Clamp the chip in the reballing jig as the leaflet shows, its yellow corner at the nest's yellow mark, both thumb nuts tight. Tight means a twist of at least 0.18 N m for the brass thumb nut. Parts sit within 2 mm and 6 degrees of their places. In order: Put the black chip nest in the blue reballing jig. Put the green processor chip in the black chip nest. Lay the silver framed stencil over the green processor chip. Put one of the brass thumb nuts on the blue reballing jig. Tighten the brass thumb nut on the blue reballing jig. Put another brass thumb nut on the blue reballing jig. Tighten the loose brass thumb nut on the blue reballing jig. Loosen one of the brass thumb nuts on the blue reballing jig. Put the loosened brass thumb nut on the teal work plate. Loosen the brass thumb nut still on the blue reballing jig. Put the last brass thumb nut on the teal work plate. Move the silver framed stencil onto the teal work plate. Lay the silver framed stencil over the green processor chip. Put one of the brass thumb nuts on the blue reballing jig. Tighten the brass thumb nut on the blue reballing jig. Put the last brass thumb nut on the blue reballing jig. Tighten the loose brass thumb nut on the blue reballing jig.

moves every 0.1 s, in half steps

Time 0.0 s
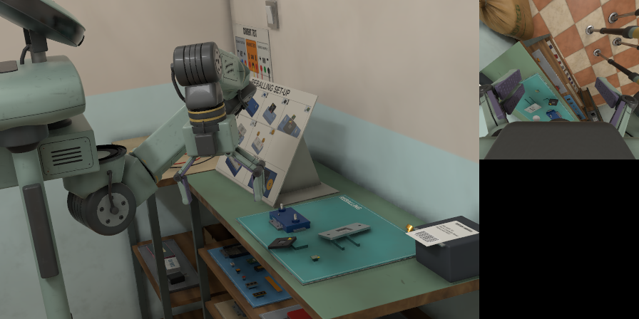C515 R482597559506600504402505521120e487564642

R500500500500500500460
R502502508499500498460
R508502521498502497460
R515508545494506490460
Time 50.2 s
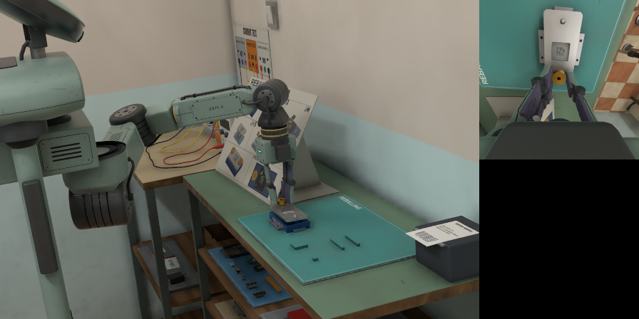C515 R510636668500600500404500473024e424590693

R500500500500622500500e501510502
R500500500500620500500e503506501
R500500500500620500500e497494499
R500500500500620500500e500500500
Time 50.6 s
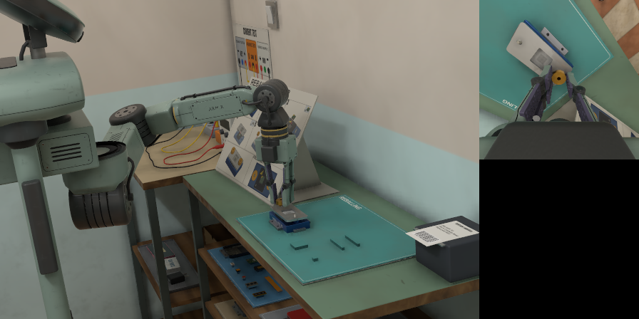C515 R510636668500600500418500558024e424590693

R500500500500622500500e501512502
R500500500498622501500e497494499
R500500500498614501510e499490498
R500500500500572500508
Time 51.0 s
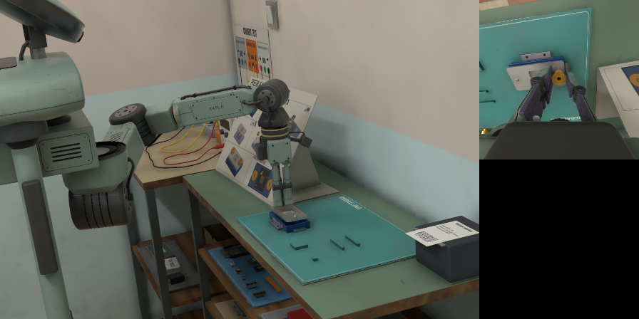C515 R510636668500600500482500598026e424590693

hold
R500500500500504500500
R500500500500492500500
R500500500500450500500e495488499
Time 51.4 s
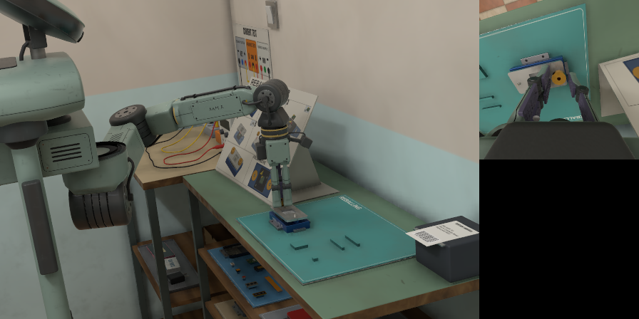C515 R510636668500600500487500599032e424591693

R500500500500404500500e495476496
R500500500500384500500e494470494
R500500500500380500500
R500500500500380500500e493468492
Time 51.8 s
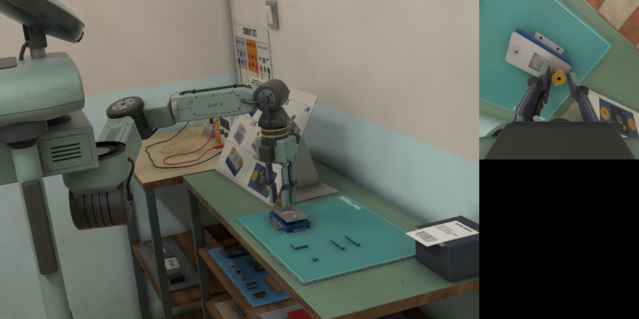C515 R510636668500600500417500555032e423585692

R500500500500378500500
R498500501500380500500e494464490
R500500500500380500500
R500500500500380500500e500486496
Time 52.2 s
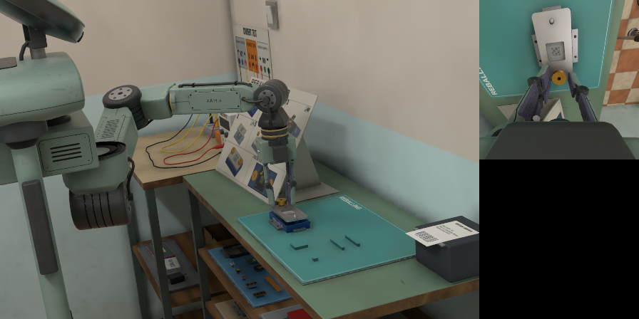C515 R510636668500600500405500470032e422578690

R500500500500380500500
R500500500500380500500e497498499
R499500498500378500500e501506502
R500500500500382500500
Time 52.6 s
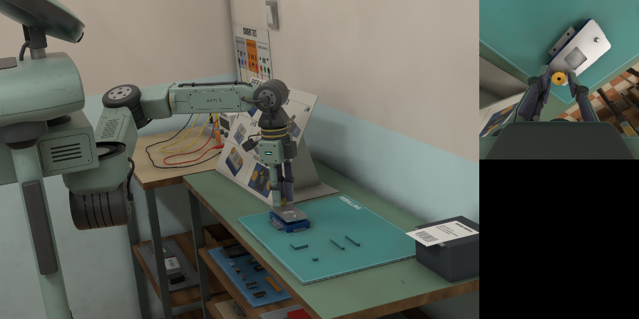C515 R510636668500600500464500407032e422578690

R500500500500378500500e500500500
R500500500500380500500
R500500500500378500500e498502501
R500500500500378500500e503502501
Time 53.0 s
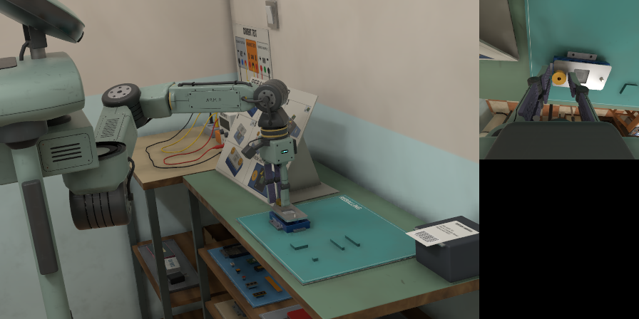C515 R510636668500600500551500414032e422577689

R500500500500382500500e502498499
R500500500500380500500e503504501
R500500500500378500500
R501500502500380500500e501504502
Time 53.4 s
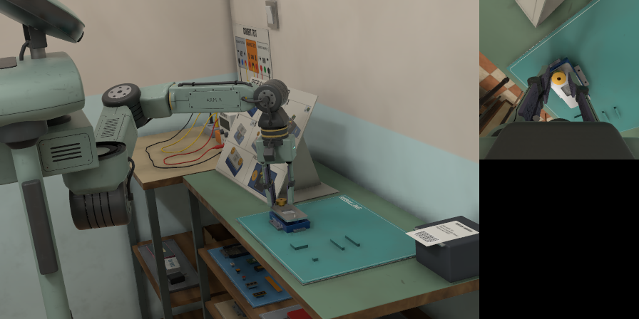C515 R510636668500600500599500485032e422577689

R501500502500378500500
R500500500500380500500e499496498
R500500500500388500500e500502500
R500500500500428500500
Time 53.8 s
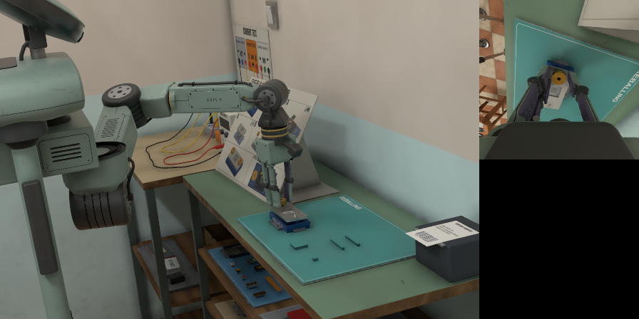C515 R510636668500600500578500563032e422577689

R500500500500472500500
hold
hold
R500500500500500500488
hold
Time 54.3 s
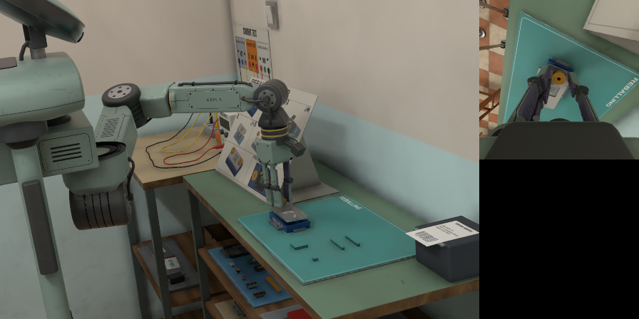C515 R510636668500600500574500567032e422577689

hold
hold
hold
hold
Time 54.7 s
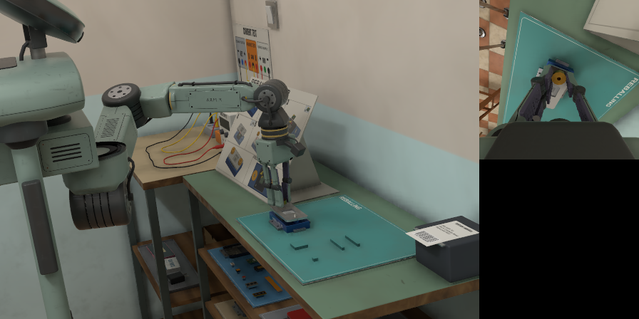C515 R510636668500600500574500567024e422577689

R500500500500508500500
R500500500500550500500
R500500500500594500500
R500500500500616500500e506534510
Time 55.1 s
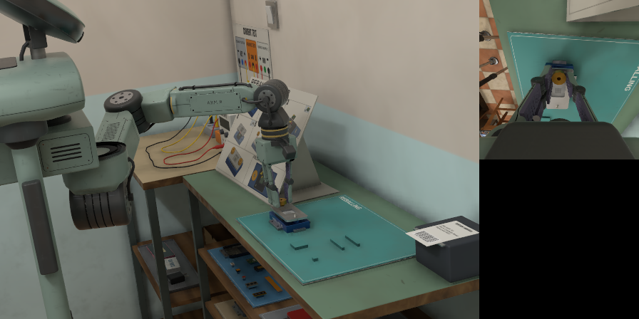C515 R510636668500600500597500526024e423581691

R500500500500618500500
R500500500500618500500e504530507
R500500500500620500500
R500500500500620500500e506528506
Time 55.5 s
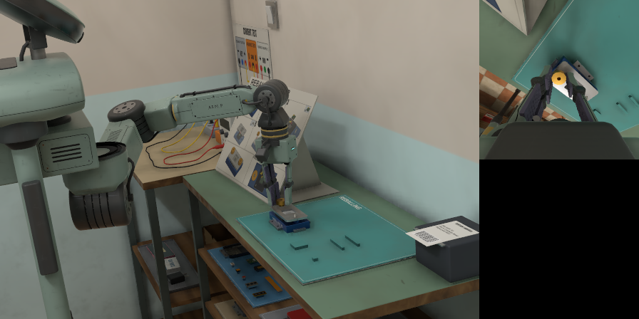C515 R510636668500600500581500442024e424588692

R500500500500620500500
R500500500500622500500e502518503
R500500500500622500500e499492498
R500500500500620500500e499492498
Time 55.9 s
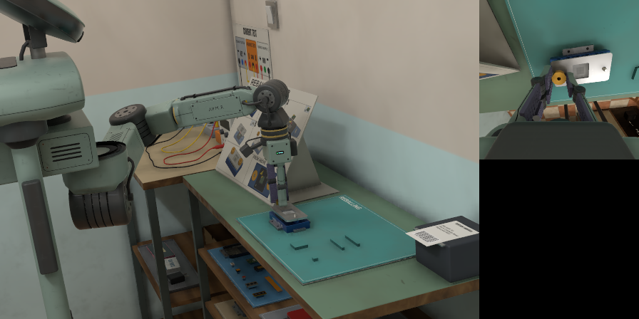C515 R510636668500600500505500400024e424590693

R500500500500620500500
R500500500500620500500e500500500
R500500500500620500500e496484498
R500500500500618500500
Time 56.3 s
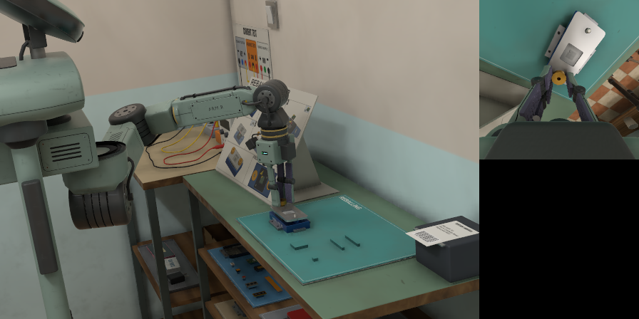C515 R510636668500600500434500425024e424590693

R500500500500620500500e500502500
R500500500500622500500e499490498
R500500500500622500500e500500500
R500500500500622500500e501510502
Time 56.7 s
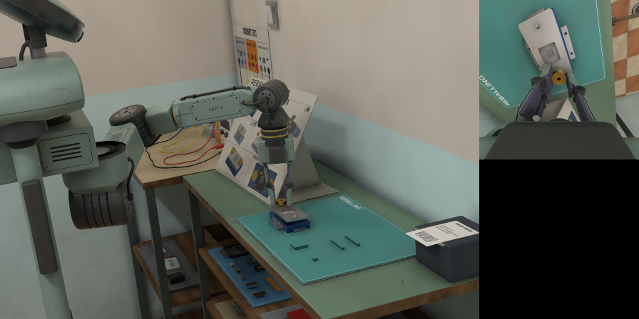C515 R510636668500600500401500516024e424591693

R500500500500620500500e499492498
R500500500500620500500e497494499
R500500500500620500500
R500500500500620500500e507524503
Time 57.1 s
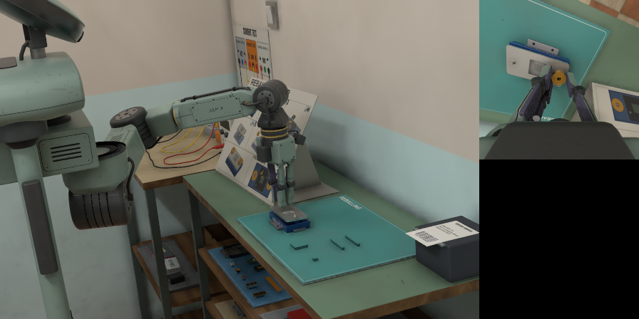C515 R510636668500600500441500581024e425592693

R500500500500612500510
R500500500500572500507
hold
R500500500500504500500
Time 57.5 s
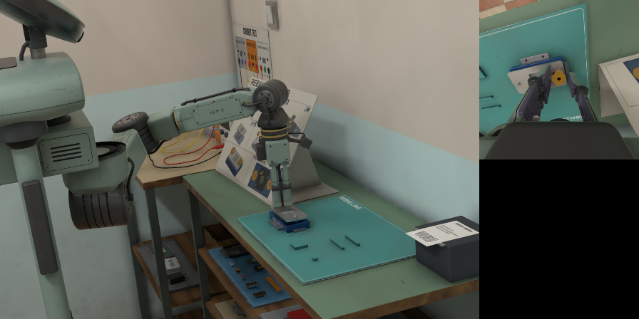C515 R510636668500600500491500600032e425596694

R500500500500492500500
R500500500500450500500e495470496
R500500500500406500500e489436490
R500500500500384500500e487438489
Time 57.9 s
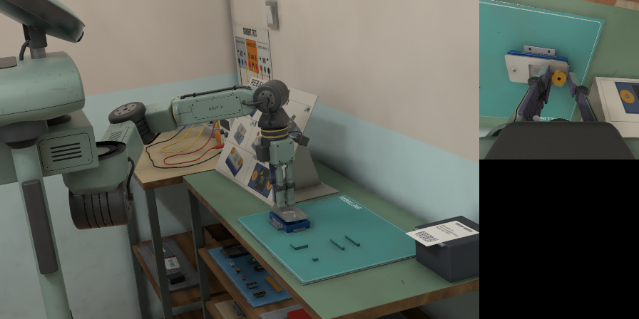C515 R510636668500600501447499585032e424589693

R498500501500380500500
R500500500499380498500e493470492
R500500500499378498500
R500498500500378500500
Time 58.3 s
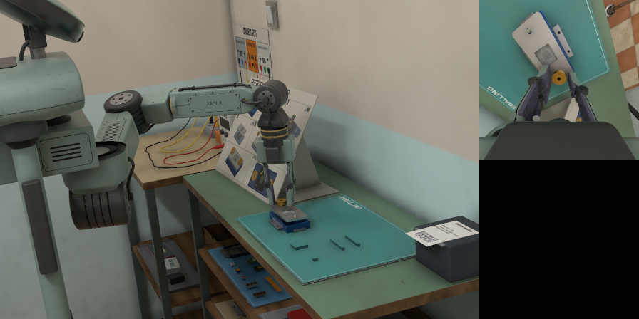C515 R510637668500600500401500512032e423582691

R500500500498380501500
R500500500500380500500e495472491
R500498500500380500500
R500498500500378500500e501492497
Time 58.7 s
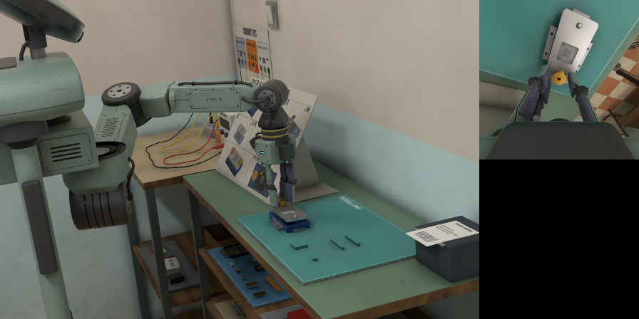C515 R510636668500600500429500430032e422576689

R500500500500380500500e502510503
R500500500500380500500
R500500500500378500500e501506502
R500500500500380500500
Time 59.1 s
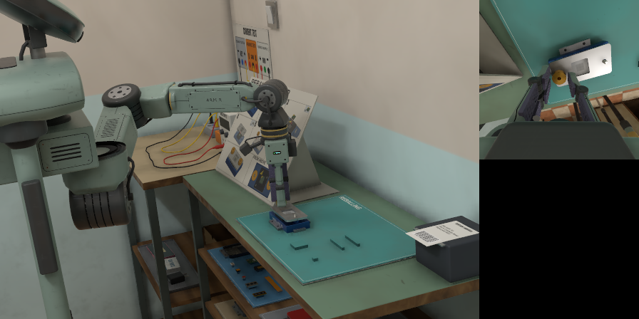C515 R510636668500600500510500401032e422577690

R502500499500380500500e501506502
R500500500500380500500
R500500500500380500500e498502501
R500500500500380500500e503502501
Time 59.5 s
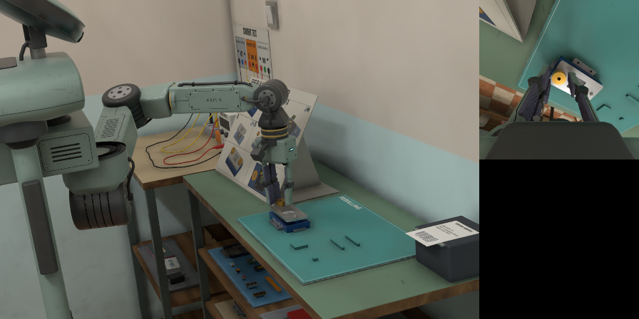C515 R510636668500600500578500437032e422577690

R500500500500380500500e500500500
R500500500500378500500e501504502
R500500500500380500500
R500500500500378500500e500500500
